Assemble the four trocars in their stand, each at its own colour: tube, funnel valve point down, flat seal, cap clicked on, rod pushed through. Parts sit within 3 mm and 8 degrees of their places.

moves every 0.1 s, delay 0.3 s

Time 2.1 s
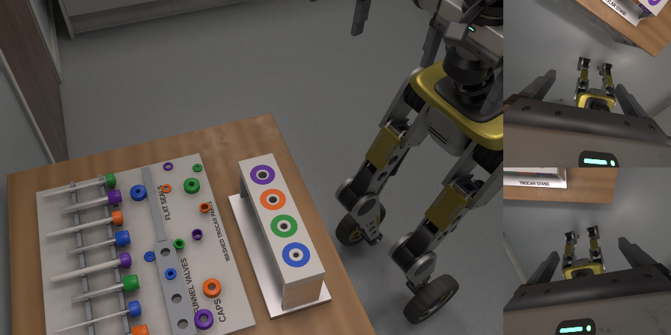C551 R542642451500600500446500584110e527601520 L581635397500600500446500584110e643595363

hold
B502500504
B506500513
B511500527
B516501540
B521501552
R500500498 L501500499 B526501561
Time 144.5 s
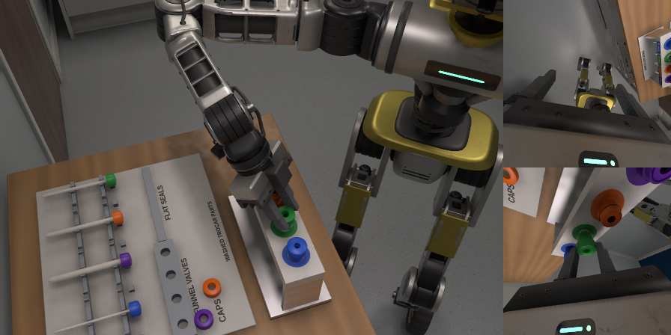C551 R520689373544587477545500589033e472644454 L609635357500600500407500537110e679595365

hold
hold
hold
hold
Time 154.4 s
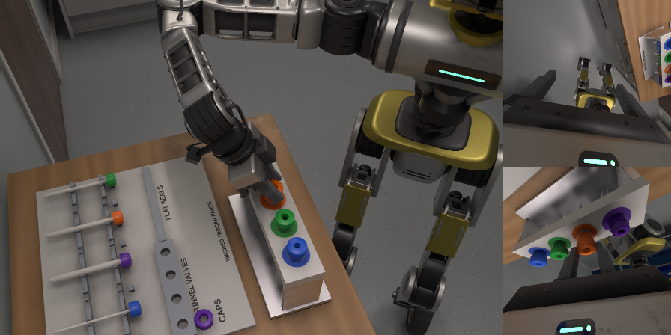C551 R516689388550587503494500600032e472644457 L609635357500600500407500537110e679595365

R500504500500500500512
R500502500
hold
hold
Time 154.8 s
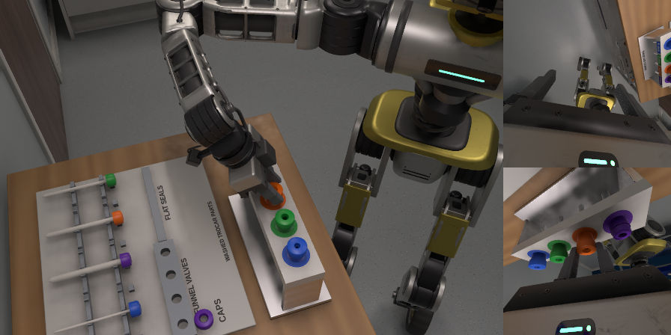C551 R516691388550587503495500600033e472645457 L609635357500600500407500537110e679595365

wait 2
R500496500500503500500
R499491500500507500500
R497489502500512500500
R494490504500516500500
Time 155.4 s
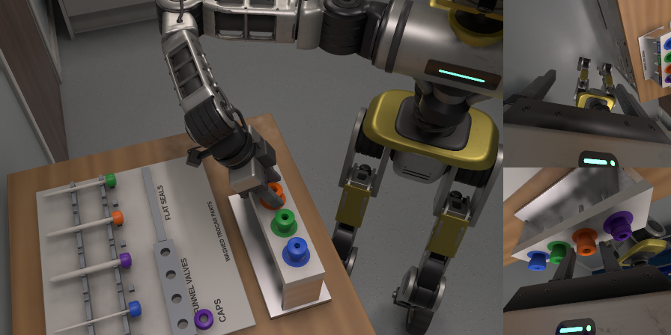C551 R516691388550587503495500600044e472645457 L609635357500600500407500537110e679595365

R489493508500518500500
R485495512500519500500
R484498515500519500500
R484501514500518500500
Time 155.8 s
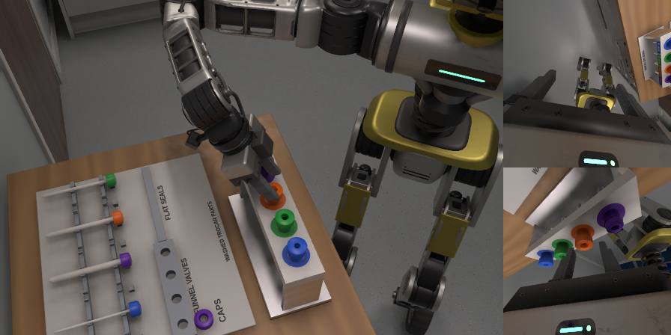C551 R515687389550587495511500599044e473645463 L609635357500600500407500537110e679595365

R488503511500513500500
R492504507500508500500
R496504503500504500500
R499504501
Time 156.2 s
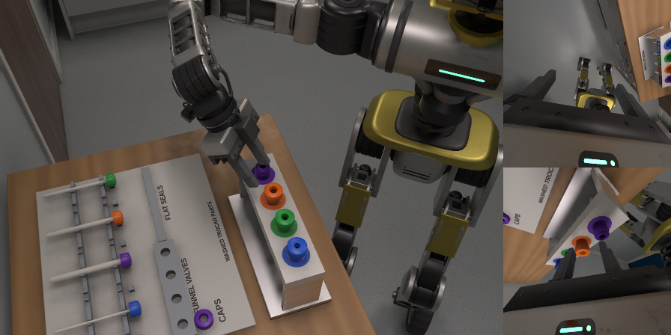C551 R508686395546587480540500592044e476646477 L609635357500600500407500537110e679595365

R501504500
R501504499
R502503499
R502502499
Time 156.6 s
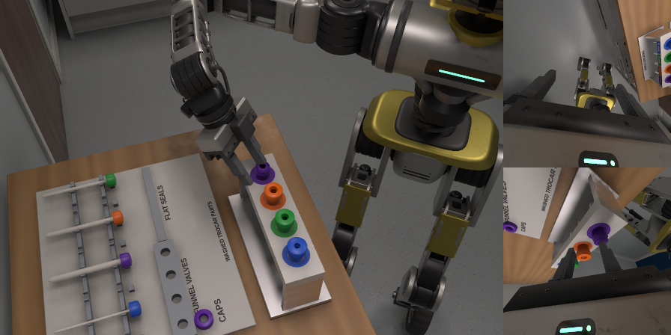C551 R506688397545587477545500589044e478647481 L609635357500600500407500537110e679595365

R502502499
hold
R500499500
R500496500
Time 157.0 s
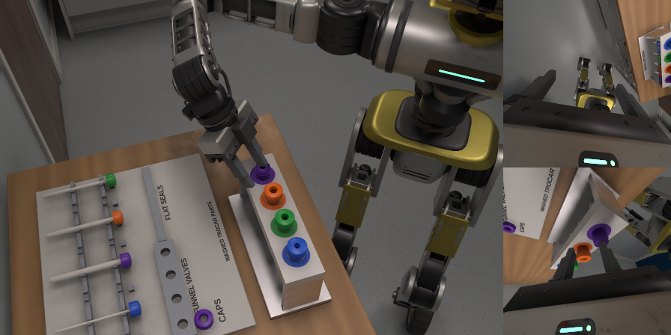C551 R507689396545587477545500589044e478647481 L609635357500600500407500537110e679595365

R499492500
R499489501
R499492501
hold
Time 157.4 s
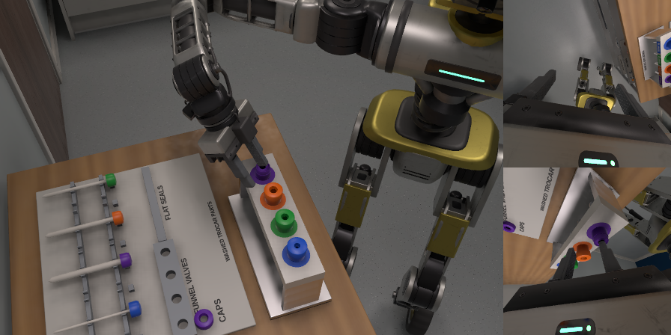C551 R507688396545587478545500589044e478647480 L609635357500600500407500537110e679595365

hold
hold
R497495492500498500500
R493492482500495500500
R488499468500492500500
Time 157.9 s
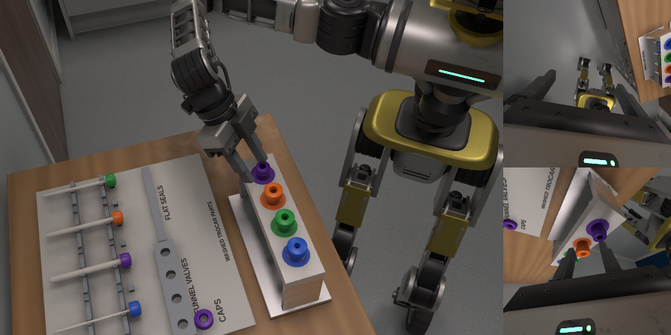C551 R507685397545587478545500589044e478646480 L609635357500600500407500537110e679595365

R483509458500490500500
R481517453500489500500e490495445 Le500501500
R481521453500488500500
R481523454500488501500
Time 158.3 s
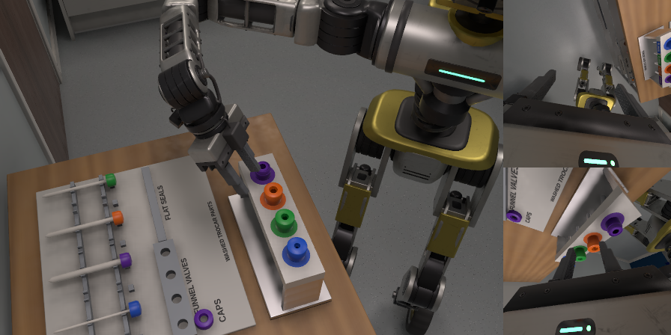C551 R503684387547587482537500593044e475645471 L609635357500600500407500537110e679595365

R482526455500489501500
R482528456499489501500
R482530457499489500500
R484530462500489500500
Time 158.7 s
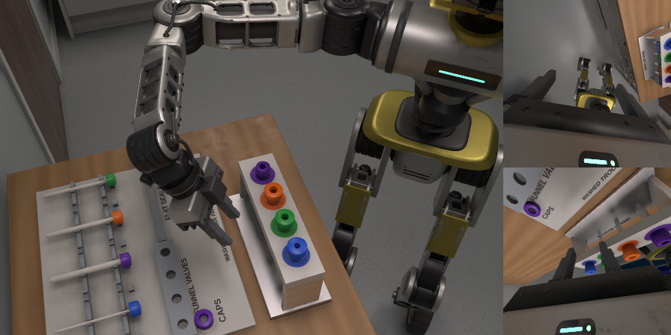C551 R495693367549587491520499598044e472645447 L609635357500600500407500537110e679595365

R486529466500490501500
R488527473500491501500
R491526480500493501500
R495520489499495501500
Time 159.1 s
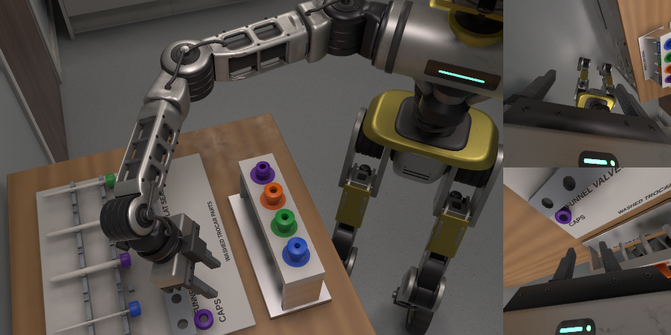C551 R488705350551586499504499600044e477649423 L609635357500600500407500537110e679595365

R498510496
R498503499
hold
hold
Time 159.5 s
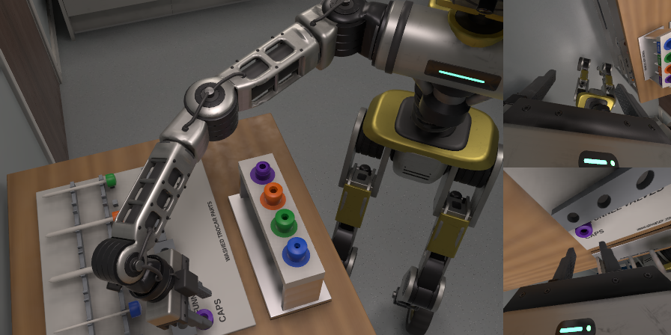C551 R485714342550586503494500600044e488655405 L609635357500600500407500537110e679595365

hold
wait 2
R500508500
R501515501
R501518501
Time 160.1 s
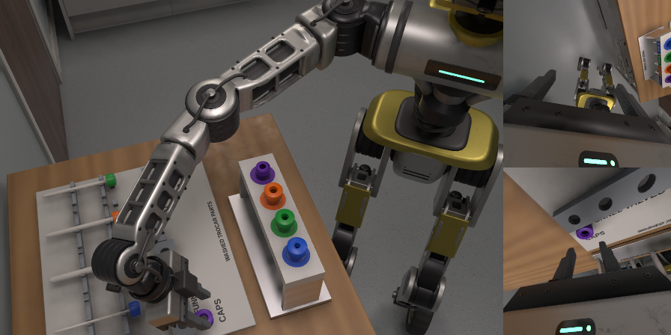C551 R485715342550587503494500600044e489655405 L609635357500600500407500537110e679595365

R500517500
R500513500
R500508500
hold
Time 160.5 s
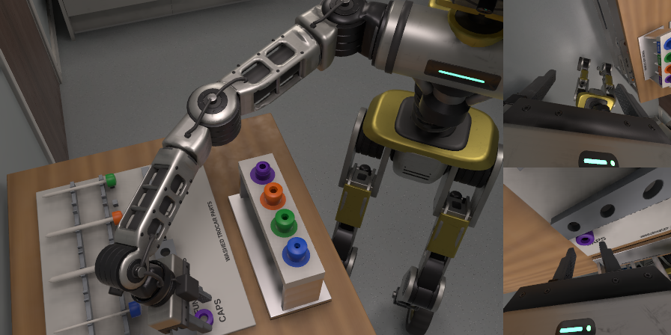C551 R485719343550587503494500600044e489658404 L609635357500600500407500537110e679595365

hold
hold
R500500500500500500460
R500500500500500500460
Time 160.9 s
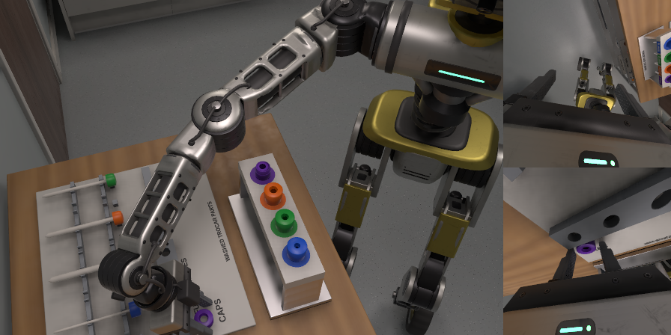C551 R485724343550587503494500600044e491660403 L609635357500600500407500537110e679595365

R500500500500500500467
hold
hold
hold
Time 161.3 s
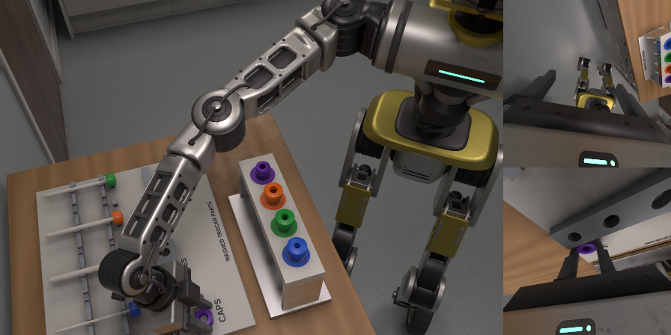C551 R485723343550587503494500600033e491660403 L609635357500600500407500537110e679595365

R500490501
R500479503
R502471512
R506468522e472478537
R508466531e472477545
R511466537
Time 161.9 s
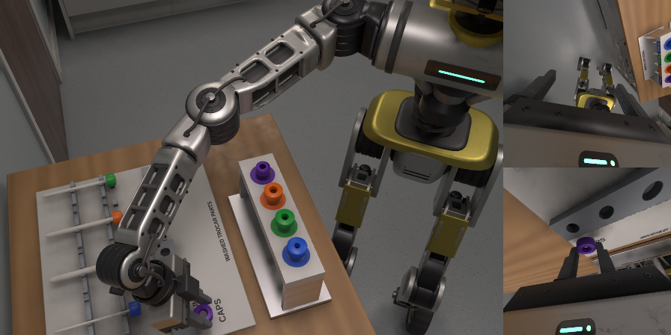C551 R485718343550587503494500600033e489658405 L609635357500600500407500537110e679595365

R512468541501500499500
R512469543
R512470544
R512471545
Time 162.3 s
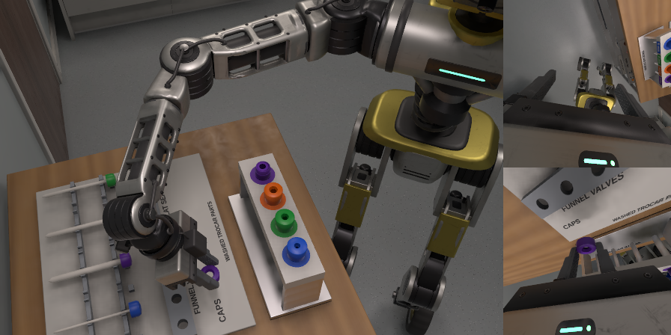C551 R489704357549587502495501600033e477649424 L609635357500600500407500537110e679594365

R512472546
R513474547
R513477547
R513480548
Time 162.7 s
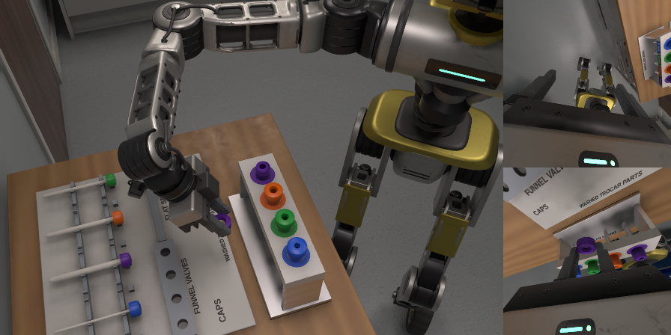C551 R494691376549587502495500600033e472645444 L609635357500600500407500537110e679595365

R511488542
R508498531
R505503518
hold
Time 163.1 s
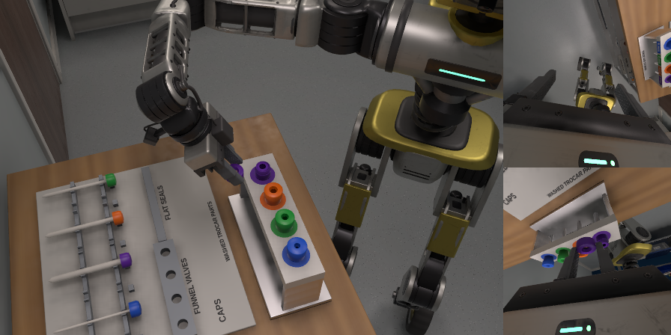C551 R499682396550587502495500600033e473644464 L609635357500600500407500537110e679595365

R500501501
hold
hold
hold
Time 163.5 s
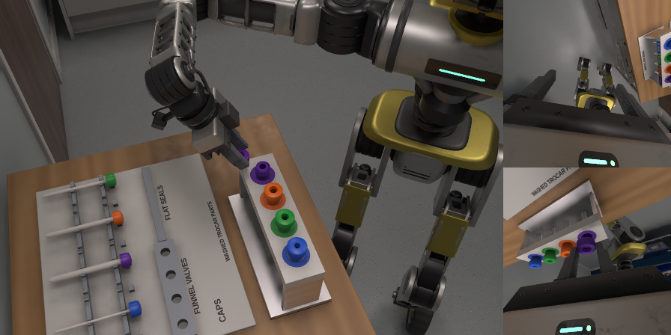C551 R501683402550587503495500600033e475645472 L609635357500600500407500537110e679595365

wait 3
R509501501
R518502501
R523504501
R522506501
